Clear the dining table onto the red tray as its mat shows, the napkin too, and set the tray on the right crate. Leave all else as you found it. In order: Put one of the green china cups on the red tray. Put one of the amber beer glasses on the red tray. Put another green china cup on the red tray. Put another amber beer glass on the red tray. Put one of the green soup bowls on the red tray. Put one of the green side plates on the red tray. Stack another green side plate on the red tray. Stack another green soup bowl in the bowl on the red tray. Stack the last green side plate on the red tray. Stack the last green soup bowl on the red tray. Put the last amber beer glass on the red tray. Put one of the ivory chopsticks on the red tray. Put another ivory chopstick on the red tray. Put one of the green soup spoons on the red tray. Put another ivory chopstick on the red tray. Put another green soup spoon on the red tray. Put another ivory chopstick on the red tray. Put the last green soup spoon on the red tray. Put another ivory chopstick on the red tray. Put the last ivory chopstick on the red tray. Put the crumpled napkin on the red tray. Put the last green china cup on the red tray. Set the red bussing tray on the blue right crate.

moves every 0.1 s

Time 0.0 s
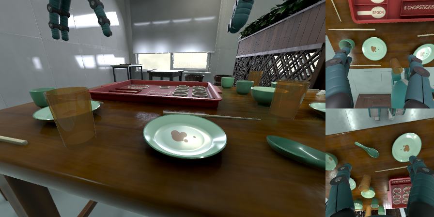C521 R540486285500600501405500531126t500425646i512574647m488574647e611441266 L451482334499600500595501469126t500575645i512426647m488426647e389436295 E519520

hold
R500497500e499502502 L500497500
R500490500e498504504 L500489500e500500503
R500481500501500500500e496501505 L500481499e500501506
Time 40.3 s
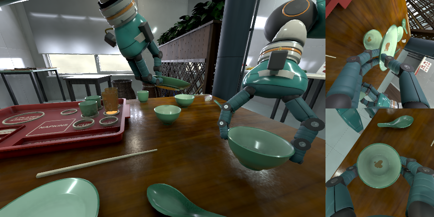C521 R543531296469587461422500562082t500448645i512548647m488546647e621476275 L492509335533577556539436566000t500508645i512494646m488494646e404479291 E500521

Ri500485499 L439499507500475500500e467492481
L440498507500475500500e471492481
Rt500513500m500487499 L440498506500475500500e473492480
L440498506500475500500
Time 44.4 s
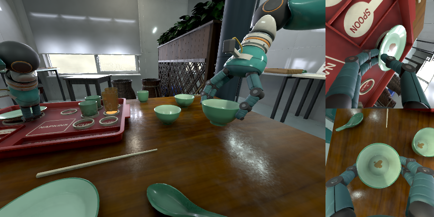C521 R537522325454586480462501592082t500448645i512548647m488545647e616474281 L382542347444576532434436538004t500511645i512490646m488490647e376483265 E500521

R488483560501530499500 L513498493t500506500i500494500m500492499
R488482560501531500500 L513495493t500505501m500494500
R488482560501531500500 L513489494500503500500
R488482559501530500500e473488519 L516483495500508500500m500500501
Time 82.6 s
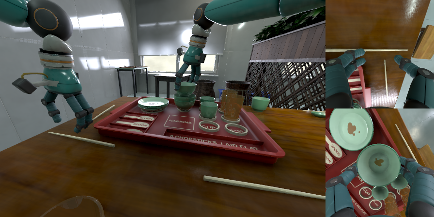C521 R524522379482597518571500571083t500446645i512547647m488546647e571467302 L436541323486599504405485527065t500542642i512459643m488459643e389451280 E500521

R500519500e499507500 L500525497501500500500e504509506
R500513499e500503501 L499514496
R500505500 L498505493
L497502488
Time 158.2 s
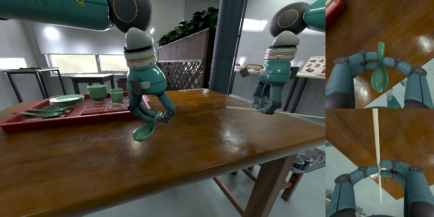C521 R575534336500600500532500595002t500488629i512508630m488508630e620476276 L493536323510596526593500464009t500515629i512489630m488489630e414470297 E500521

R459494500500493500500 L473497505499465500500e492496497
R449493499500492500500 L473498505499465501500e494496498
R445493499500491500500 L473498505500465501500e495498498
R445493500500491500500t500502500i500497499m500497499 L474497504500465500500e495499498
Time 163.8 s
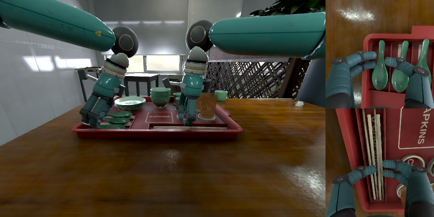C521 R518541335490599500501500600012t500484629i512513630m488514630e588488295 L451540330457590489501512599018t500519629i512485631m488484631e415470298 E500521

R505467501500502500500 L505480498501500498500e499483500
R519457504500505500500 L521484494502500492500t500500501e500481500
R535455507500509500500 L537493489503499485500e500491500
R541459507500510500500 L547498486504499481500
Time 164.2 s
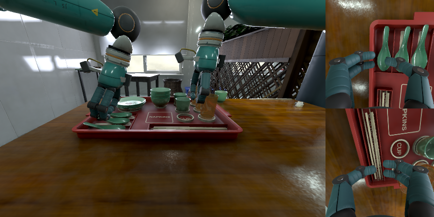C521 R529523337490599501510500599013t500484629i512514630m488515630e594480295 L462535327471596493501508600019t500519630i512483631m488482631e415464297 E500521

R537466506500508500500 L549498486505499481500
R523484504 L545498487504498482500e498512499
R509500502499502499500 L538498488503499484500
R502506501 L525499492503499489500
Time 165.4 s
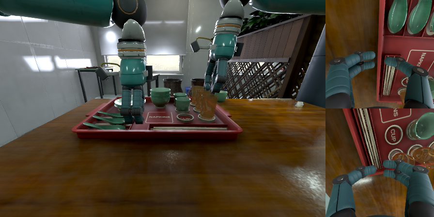C521 R537518338490599502516500599013t500484629i512514630m488515630e601476292 L484535321500600500501500600019t500519630i512483631m488482631e414469297 E500521

L501519500
L501522500
L501520501
L501517499
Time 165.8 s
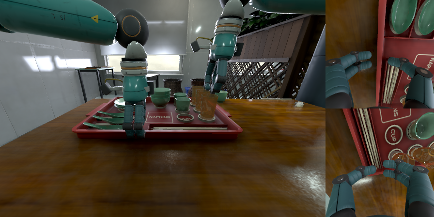C521 R537518338490599502516500599013t500484629i512514630m488515630e601476292 L485544321500600500501500600033t500526630i512475631m488476631e415474297 E500521

L500514497
L500509495
L500503493
L500500491
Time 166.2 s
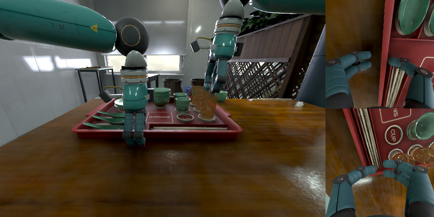C521 R537518338490599502516500599013t500484629i512514630m488515631e601476292 L485547318500600500501500600034t500526630i512475631m488475631e415476297 E500521

L499500490
L499500489
L500500486
L500501484
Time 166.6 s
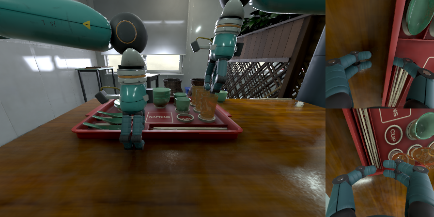C521 R537519338490599501516500599013t500484629i512514630m488515630e600476292 L485547315500600501500499600042t500535632i512475631m488475631e413476296 E500521

L500502482t500491497
L500502480t500487496
L499502480t500485496
L499502481t500483495
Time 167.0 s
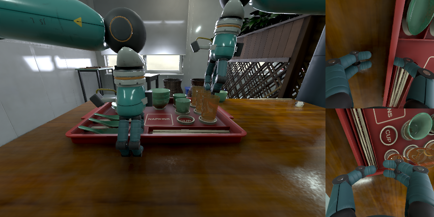C521 R537519338490599501516500599013t500484629i512514630m488515630e600476292 L485547309500600501501499600041t500533631i512475631m488475631e412476295 E500521

L499502481t500484495
L499501481t500484495
L499500483t500485494
L500498492t500486494
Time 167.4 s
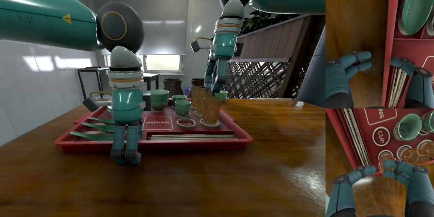C521 R537519338490599501516500599013t500484629i512514630m488515630e600476292 L484547304500600500501500600033t500526630i512475631m488475631e411477295 E500521

L500495501
L501484503
L501476501e500483502
L500479499t500496497
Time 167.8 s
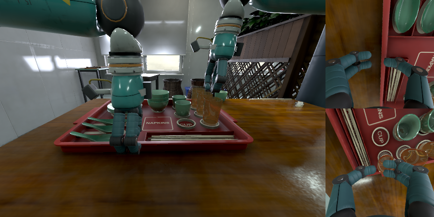C521 R537518338490599502516500599013t500484629i512514630m488515631e601476292 L485540306500600500501500600024t500516625i512475631m488475631e411473296 E500521

L500487501t500506503
L500493501t500510504
Lt500509504
hold
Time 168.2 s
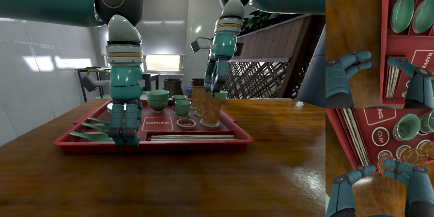C521 R537518338490599501516500599013t500484629i512514630m488515630e601476292 L485538306500600500501500600032t500525629i512475631m488475631e411471296 E500521

L500499500
hold
hold
L485500502500497500500t500494500i500504500m500505500
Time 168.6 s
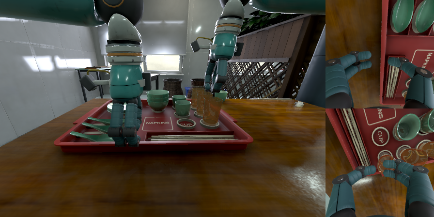C521 R537518338490599501516500599013t500484629i512514630m488515630e600476292 L484537306500600500500500600033t500526629i512475631m488475631e411471296 E500521

L467499504500495500500i500505500
L452498506500493500500i500505500m500505500
L444498507500491500500t500501500i500501500m500501500
L440499508500490500500t500500499i500501499m500502499
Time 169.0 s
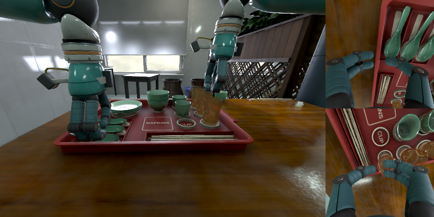C521 R537518338490599502516500599013t500484629i512514630m488515631e601476292 L462537308500600500488500599024t500521629i512479631m488480631e395468287 E500521

L440498508500490500500t500500501i500502500m500502500e458485464
L440498508500491500500t500501500e463483463
L440498508500491501500t500498499i500503499m500503499
L440498508500490501500t500499500i500501500m500501500
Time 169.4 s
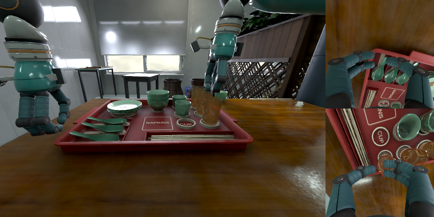C521 R537518338490599501516500599013t500484629i512514630m488515630e601476292 L436535312500600500474500597021t500521629i512482630m488483630e378462270 E500521

L440497508500490500500t500497499i500502499m500502499
L439498507500491500500t500500501i500500501m500500501
L440498508500491500500t500499500m500499500
L440498508500490501500
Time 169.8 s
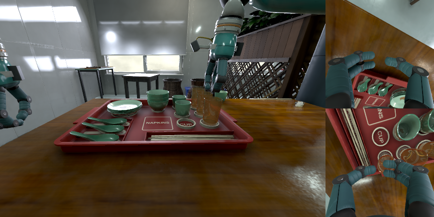C521 R537518338490599502516500599013t500484629i512514630m488515630e601476292 L409534315501600500460500592020t500519629i512482631m488483631e370457256 E500521

L440498508500490501500m500499500
L440499508500491500500
L440498508500491500500
L440498507500490501500e498495492
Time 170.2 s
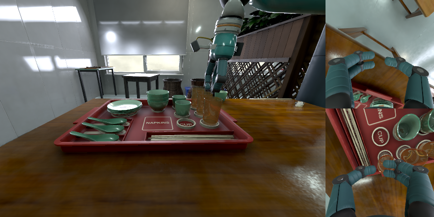C521 R537518338490599502516500599013t500484629i512514630m488515630e601476292 L382534318500600500447501585020t500519629i512482631m488482630e367454249 E500521

L440498507500490501500e499498496
L440498508501491500500e500502501
L440499508500491500500e502505506
L440498508500490501500
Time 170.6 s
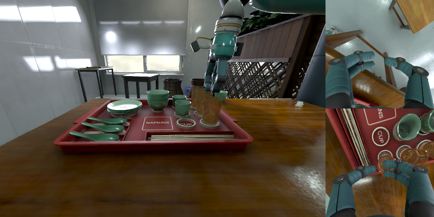C521 R537518338490599502516500599013t500484629i512514630m488515630e601476292 L356533321501600500435501576020t500519629i512482631m488482630e367455249 E500521

L443498508500491501500
L453499506500492501500
L465499504500494501500
L481499502
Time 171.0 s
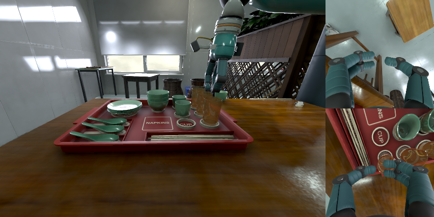C521 R537518338490599502516500599013t500484629i512514630m488515630e601476292 L337532323501600500428501569020t500519629i512482631m488482630e370461257 E500521

hold
hold
hold
hold
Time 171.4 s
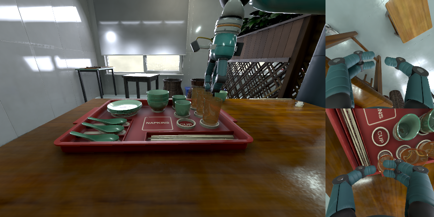C521 R537518338490599502516500599013t500484629i512514630m488515630e601476292 L337532323500600500428500569020t500519629i512482631m488482630e370461258 E500521

B501499494
B503497484
B506495473
L501500501 B509493463
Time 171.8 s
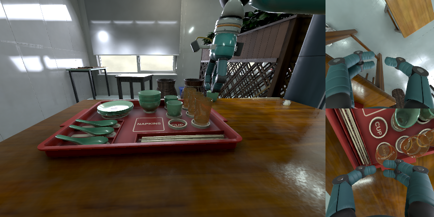C521 R537518338490599502516500599013t500484629i512514630m488515630e599476293 L337532323500600500428500569020t500519629i512482631m488482630e369461255 E500521

B511491453
B512489444
B514488436
B515487431
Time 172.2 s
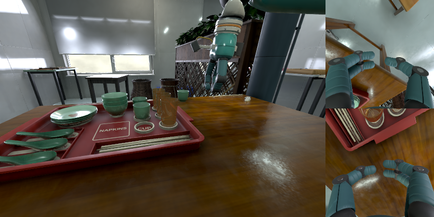C521 R537518338490599502516500599013t500484629i512514630m488515630e597476294 L337532323500600500428500569020t500519629i512482631m488482630e368461253 E500521

B516486427
B517485423
B517485422
B516485422
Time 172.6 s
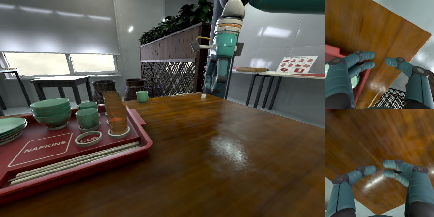C521 R537518338490599502516500599013t500484629i512514630m488515631e597476294 L337532323500600499428500569020t500519629i512482631m488482630e368461253 E500521

B516486425
B516486428
B515487433
B513489440
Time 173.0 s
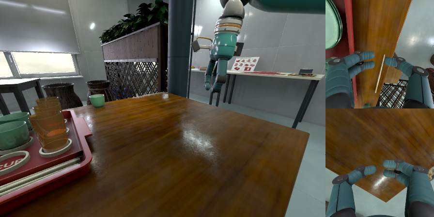C521 R537518338490599501516500599013t500484629i512514630m488515630e598476293 L337532323500600499428500569020t500519629i512482631m488482630e368461254 E500521

B511491448
B509492457
B507494467
B505496478
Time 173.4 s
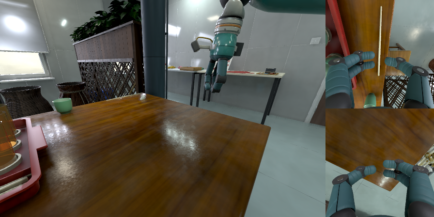C521 R537518338490599501516500599013t500484629i512514630m488515631e599476292 L337532323500600499428500569020t500519629i512482631m488482630e369461256 E500521

B503498489
hold
hold
hold
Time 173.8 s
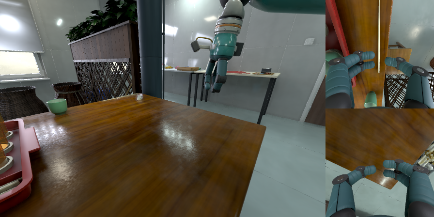C521 R537518338490599502516500599013t500484629i512514630m488515630e601476292 L337532323500600500428500569020t500519629i512482631m488482630e370461258 E500521

hold
L500502500
L501510501500499500500
L503519501
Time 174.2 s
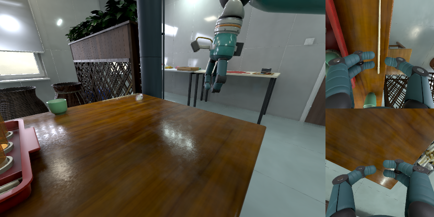C521 R537518338490599502516500599013t500484629i512514630m488515630e600476292 L337535323500600500427500569020t500519629i512482631m488482630e370462258 E500521

L504528502500498500500
L505532503
L504529502500498500500
L502522501
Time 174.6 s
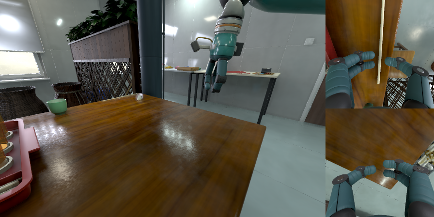C521 R537518338490599501516500599013t500484629i512514630m488515630e601476292 L339547324500600500426500567020t500519629i512482631m488482630e371468260 E500521

L501516501
L501511500
L501506500
hold
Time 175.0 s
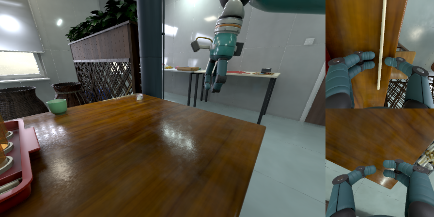C521 R537518338490599502516500599013t500484629i512514630m488515630e600476292 L339551324500600500425500567019t500519629i512482630m488482630e372470261 E500521

hold
L500501500t500496501i500504501m500504501
L500500500
Lt500496500i500505500m500505500
Lt500496500i500505500m500505500
